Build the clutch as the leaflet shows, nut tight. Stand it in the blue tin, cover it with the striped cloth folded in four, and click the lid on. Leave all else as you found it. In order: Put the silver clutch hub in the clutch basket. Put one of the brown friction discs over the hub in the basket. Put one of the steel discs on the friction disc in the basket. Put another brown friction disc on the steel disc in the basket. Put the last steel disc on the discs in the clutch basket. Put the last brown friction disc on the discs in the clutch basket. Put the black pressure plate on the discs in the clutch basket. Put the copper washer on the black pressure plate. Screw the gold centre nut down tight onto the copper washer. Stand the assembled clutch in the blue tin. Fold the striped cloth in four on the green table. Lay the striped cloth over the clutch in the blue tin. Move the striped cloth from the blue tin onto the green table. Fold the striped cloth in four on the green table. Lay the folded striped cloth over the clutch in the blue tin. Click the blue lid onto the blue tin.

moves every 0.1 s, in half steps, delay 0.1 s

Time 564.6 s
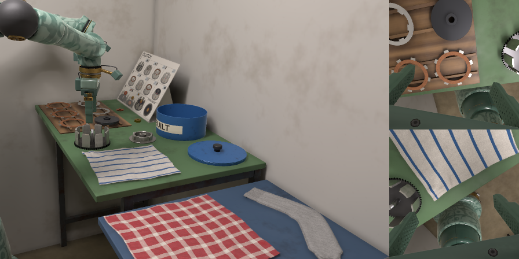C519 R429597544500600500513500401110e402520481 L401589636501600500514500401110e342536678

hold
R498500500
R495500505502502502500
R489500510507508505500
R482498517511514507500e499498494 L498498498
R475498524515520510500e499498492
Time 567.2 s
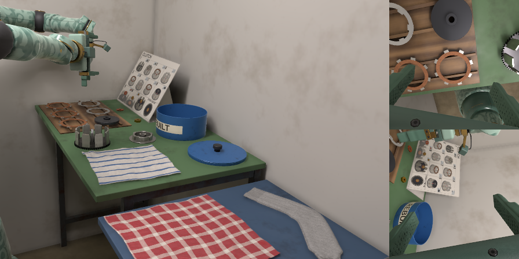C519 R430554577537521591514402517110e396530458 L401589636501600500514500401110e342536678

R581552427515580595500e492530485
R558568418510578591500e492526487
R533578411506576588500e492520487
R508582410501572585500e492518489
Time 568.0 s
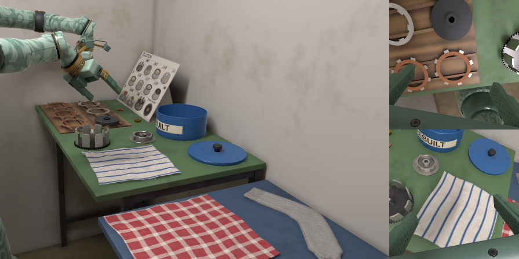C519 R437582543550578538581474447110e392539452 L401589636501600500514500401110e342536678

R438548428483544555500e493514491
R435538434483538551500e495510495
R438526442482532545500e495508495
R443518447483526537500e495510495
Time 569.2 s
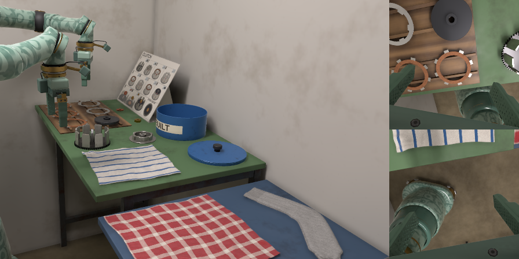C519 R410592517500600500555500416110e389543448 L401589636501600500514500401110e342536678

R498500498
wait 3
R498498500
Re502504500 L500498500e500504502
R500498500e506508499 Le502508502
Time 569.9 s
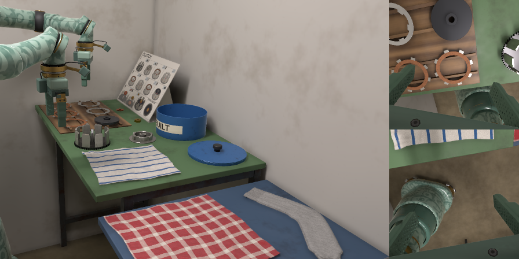C519 R409592517500600500555500416110e389544448 L401589636501600500514500401110e342536678

Re508508499 Le503512504
R500496500e510508499 L500496500e503514504
Re512510498 Le505518505
Re514512498 Le505520505
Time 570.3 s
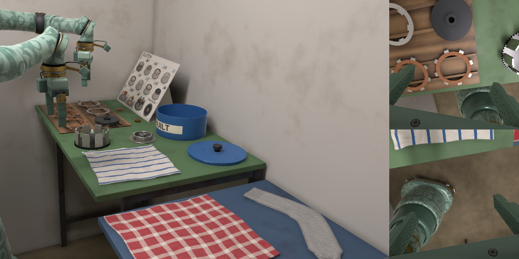C519 R410592517500600500555500416110e391546448 L401589636501600500514500401110e342539679

Re514512498 Le507522505
Re514512498 Le507522505
Re514512498 Le507522505
Re514512498 Le509522505
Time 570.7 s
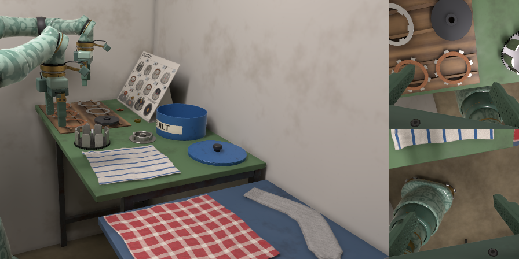C519 R410592517500600500555500416110e394548447 L401589636501600500514500401110e344544680

Re514512500 Le509524505
R500500498e512510500 Le508522503
Re510508499 Le508518503
Re508508501 L500500498e506514503
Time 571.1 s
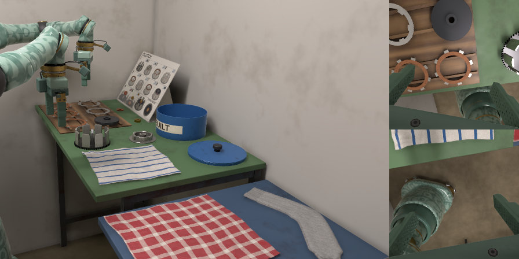C519 R410592517500600500555500416110e396550447 L401589636501600500514500401110e345548681

R500502500e508508501 Le506512501
Re504502499
hold
hold
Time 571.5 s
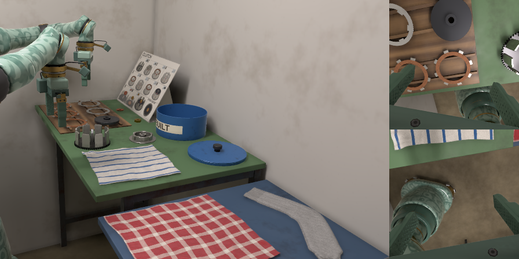C519 R410592517500600500555500416110e397551447 L401589636501600500514500401110e346550681

L498502500
hold
hold
hold
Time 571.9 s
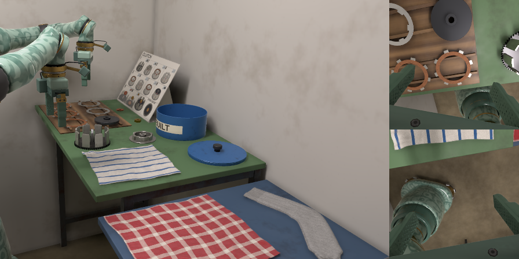C519 R410592517500600500555500416110e397551447 L401589636501600500514500401110e346550681

B502498503
B506494509
B511488518
B515483525
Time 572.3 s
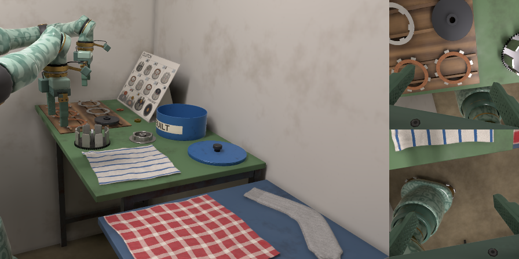C519 R413592518500600500557500418110e402551447 L401589637501600500516500401110e345550680

B519479532
B522477537
B525475540
B526473541
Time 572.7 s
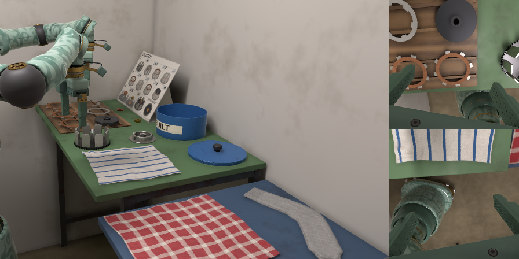C519 R425592521500600500565500424110e422551450 L402589638501600500526500404110e342550676

B526473541
B524475539
B522477535
B518481530
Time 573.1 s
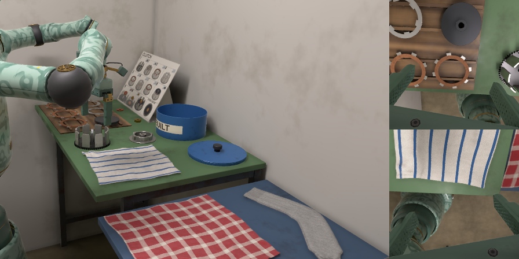C519 R439592526500600500573500432110e444551455 L403590640501600500537500407110e339550671

B514485524
B509490516
B505495508
hold
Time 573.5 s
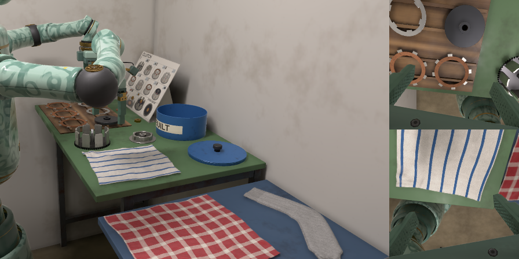C519 R445592529500600500577500436110e453551459 L403589641501600500542500409110e337550668

hold
hold
hold
hold
hold
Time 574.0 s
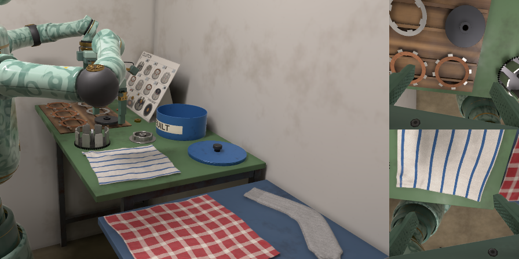C519 R445592529500600500577500436110e453551459 L403589641501600500542500409110e337550668

L507504495500502500460
L520512487500504500460
L541524476500506500460
L556532466500508500464
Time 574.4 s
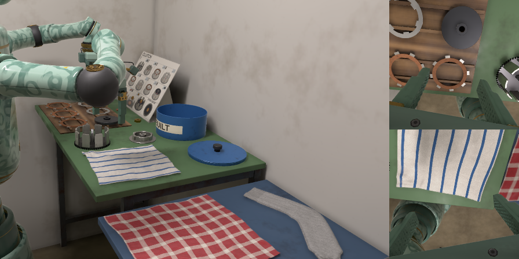C519 R445592529500600500577500436110e453551459 L409593638500600500539500408050e342551668

L569540459500512500500
L579546453500514500500
L582548453500514498500
L582548453500514498500
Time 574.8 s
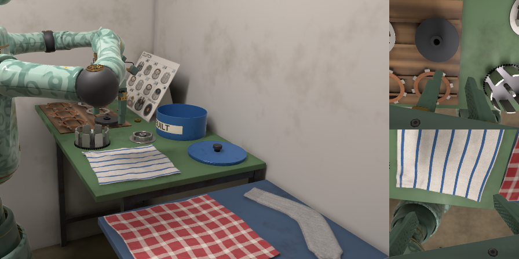C519 R445592529500600500577500436110e453551459 L423601630500600500531500405034e359556662

L582548453500512498500
L582548451500512498500
L582548451500514498500e573542444
L582546453500514498500e572542436
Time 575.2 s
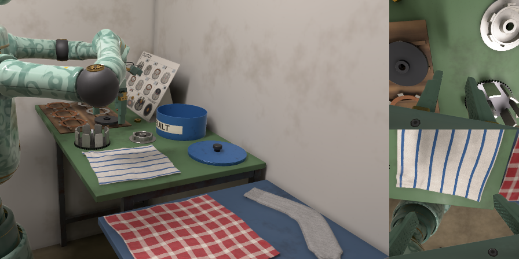C519 R445592529500600500577500436110e453551459 L440611620500600500522500402034e375563652

L582548453500514498500
L582548453500514498500
L575544456502512498500
L567538461502510498500
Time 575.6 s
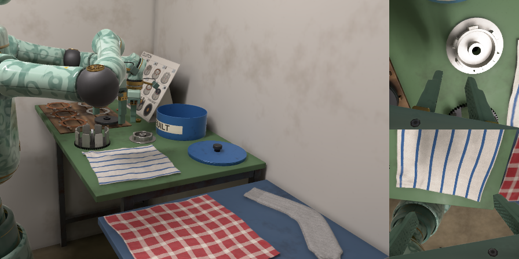C519 R445592529500600500577500436110e453551459 L457621610499600500512500401034e389570636

L549526471500508498500
L530516482500506498500
L513508492
hold
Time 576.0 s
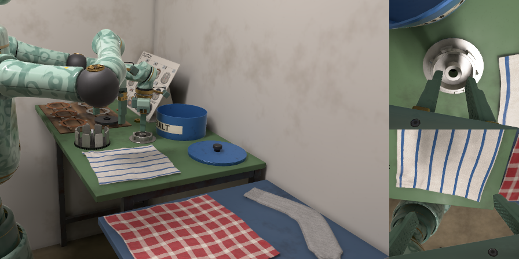C519 R445592529500600500577500436110e453551459 L464625606500600500508500400034e395572627

hold
L500498500
hold
L500500500
L498508502
L495516505
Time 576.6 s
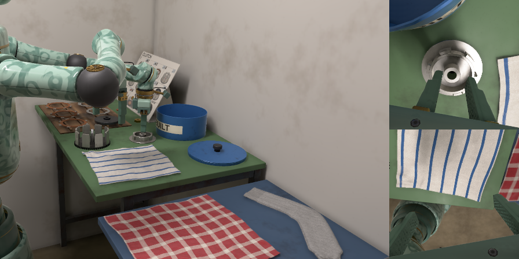C519 R445592529500600500577500436110e453551459 L464626606500600500508500400034e394572627

L495522505
L498524502
L498522500
L498518498
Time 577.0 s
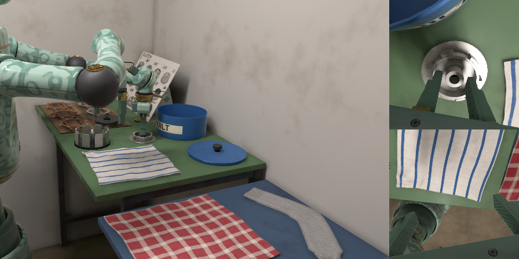C519 R445592529500600500577500436110e453551459 L464630606500600500508500400034e394575627

L500512500
hold
hold
hold
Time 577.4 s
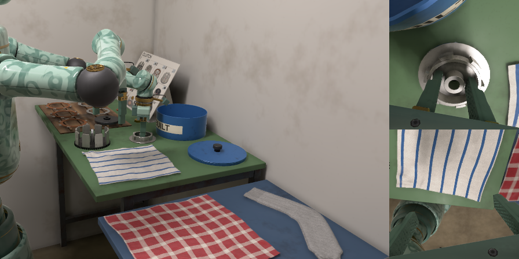C519 R445592529500600500577500436110e453551459 L464632606500600500508500400034e394575626

L498498500500500498466
hold
L498500500
hold
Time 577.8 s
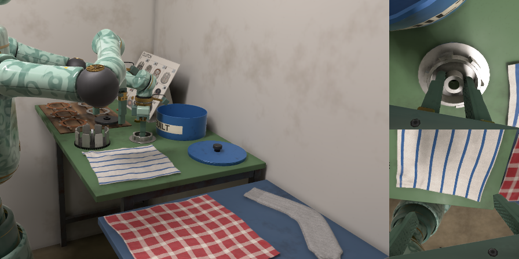C519 R445592529500600500577500436110e453551459 L464632606501600500508500400027e393576627

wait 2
L500488500
L496472499500502500500
L481450490500506500500
L461434481500510500500
L440428474500516500500
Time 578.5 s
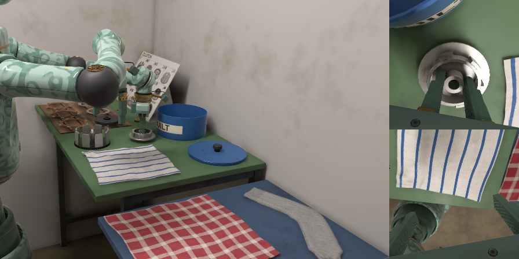C519 R445592529500600500577500436110e453551459 L461626605501600500505500400027e392572632

L427432467500520502500
L414446461500524502500
L408462458500526502500
L401482455498528502500
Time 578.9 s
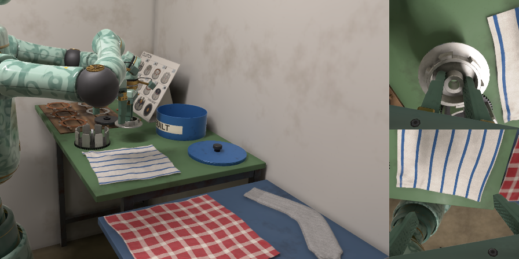C519 R445592529500600500577500436110e453551459 L446614598502600501490501400027e386567642

L401496455498528502500
L406506458498526502500e477510521
L416508463498524502500e482512515
L438506472500518502500e489508508
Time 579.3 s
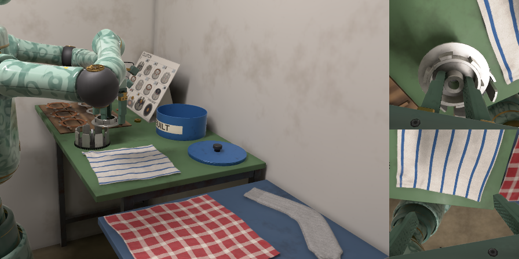C519 R445592529500600500577500436110e453551459 L426614590501600500472500404027e380568647

L459502481500510502500
L480502488
L493500495
hold
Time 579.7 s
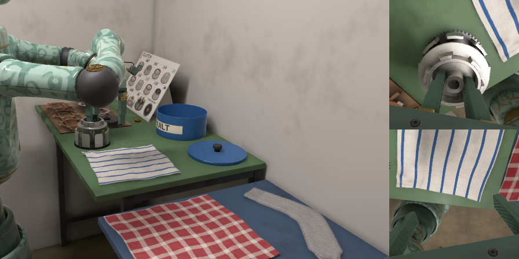C519 R445592529500600500577500436110e453551459 L419615587500600500465500406027e380568647

hold
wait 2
L500506500
L498514500
L498520500
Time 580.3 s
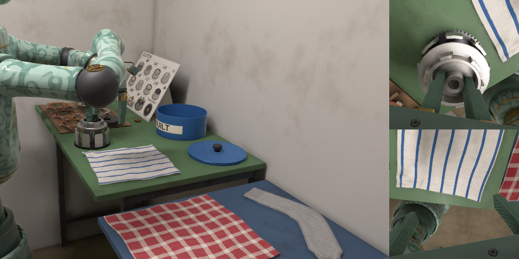C519 R445592529500600500577500436110e453551459 L419616587500600500466500406027e380570647

L498520498
L500522498
L500524498
L500524500
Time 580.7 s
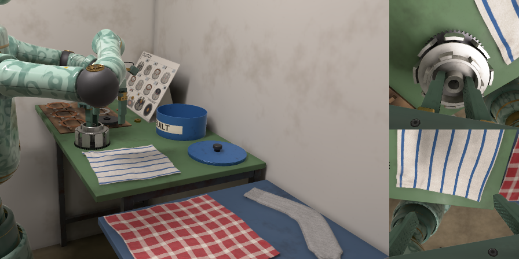C519 R445592529500600500577500436110e453551459 L419621586500600500466500406027e379573646

L498522500
L498522500
L498524500
L498522500
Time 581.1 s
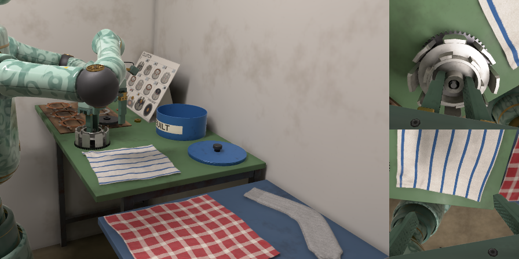C519 R445592529500600500577500436110e453551459 L419626587500600500465500406027e378577646

L500520500
L500516498
L500510498
L498504498
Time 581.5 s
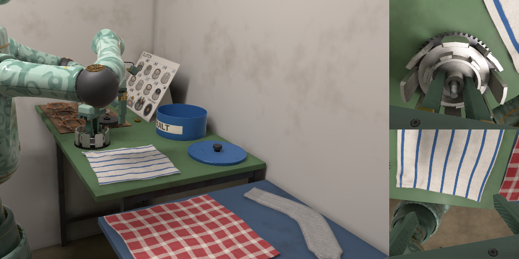C519 R445592529500600500577500436110e453551459 L419630587500600500466500406027e377580645

hold
hold
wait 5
L498498498500500500510
L498498498500500500506
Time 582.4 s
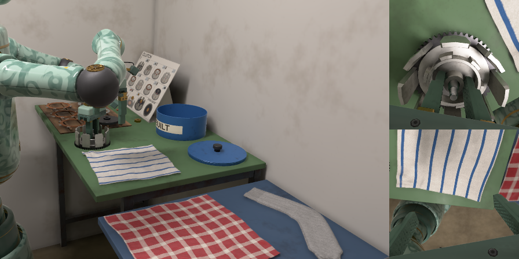C519 R445592529500600500577500436110e453551459 L419631587500600500465500406027e377580645

hold
hold
L500492500
L500478500e502494502
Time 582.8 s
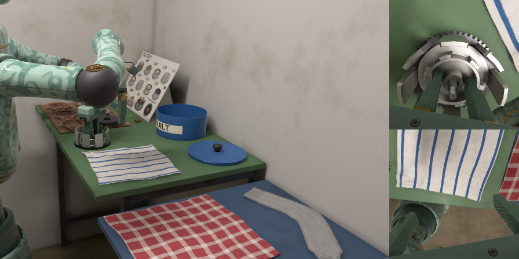C519 R445592529500600500577500436110e453551459 L419631586500600500465500406033e377579645

L498456502500500500521
L495430507500498500500
L485426522500488500500
L468450545500474500500
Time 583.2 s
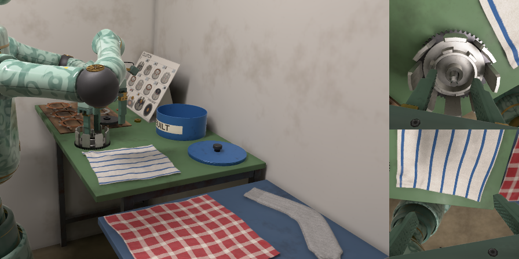C519 R445592529500600500577500436110e453551459 L418620587501600500467500406054e377571649

L456478562500464500500
L451490569500462500500
L451496569500462502500e423490547
L451498569500460502500e419492541
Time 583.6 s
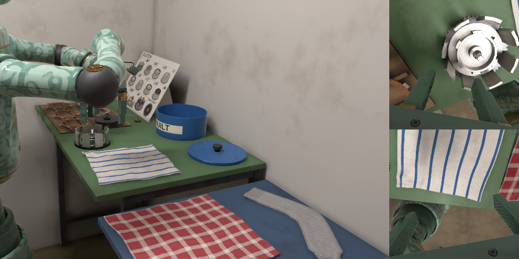C519 R445592529500600500577500436110e453551459 L409615600501600500491500400054e363566659

L451504569500460502500e416494537
L451510569502462500500
L453520569502462500500
L453528569500462500500
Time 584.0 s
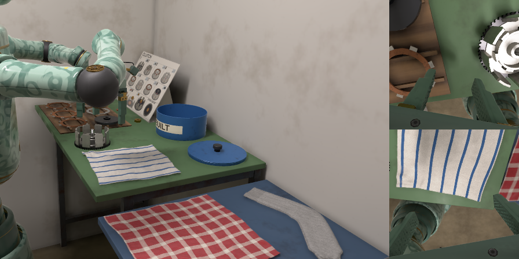C519 R445592529500600500577500436110e453551459 L400617615501600500519500402054e345565666

L452534565500464502500
L456532560502466502500
L464526551502472500500
L476516535500480500500
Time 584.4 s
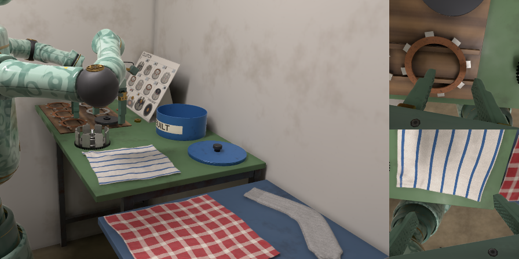C519 R445592529500600500577500436110e453551459 L391623628501600500544500410054e329565668

L487508520500490500500
hold
L498500500
hold
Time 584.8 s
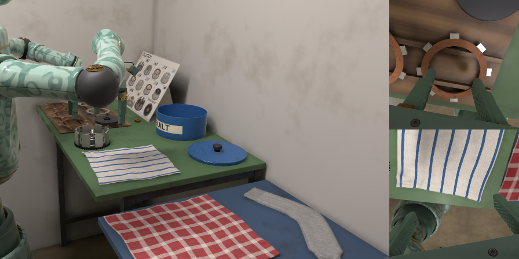C519 R445592529500600500577500436110e453551459 L388625632501600500549500413054e326564668

hold
L500510498
L500518498500498500500
L500526500
L500526500
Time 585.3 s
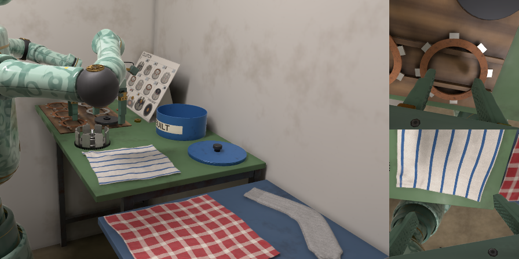C519 R445592529500600500577500436110e453551459 L388628632501600500550500413054e326566668

L498524500
L498518500
L500510500
L500504500500500500516
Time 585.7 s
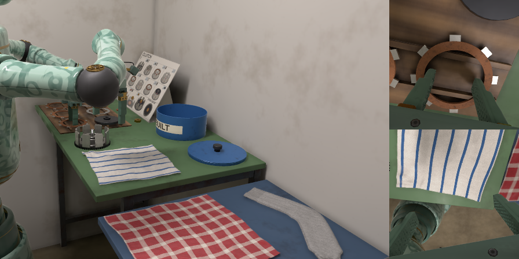C519 R445592529500600500577500436110e453551459 L388633632500600500550500413054e326567668

hold
L498498498
hold
L500498500
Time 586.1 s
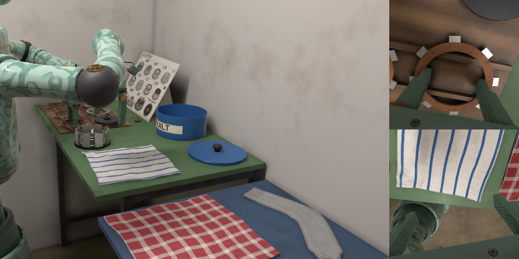C519 R445592529500600500577500436110e453551459 L388633632500600500550500413065e326567668

hold
hold
L500486500
L501470496
L515454476500508500500
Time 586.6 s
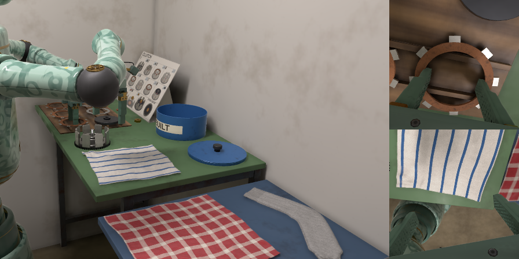C519 R445592529500600500577500436110e453551459 L389629631500600500550500413065e326566668

L530444454500514500500
L546442433500520500500
L554448422500524500500
L559462413500528500500
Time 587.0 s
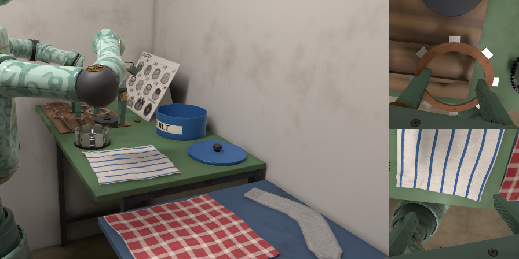C519 R445592529500600500577500436110e453551459 L397619619501600500538500408065e342565667

L563476409500528500500
L564492405500528500500
L564502407500530500500
L559510411498528500500e595522441
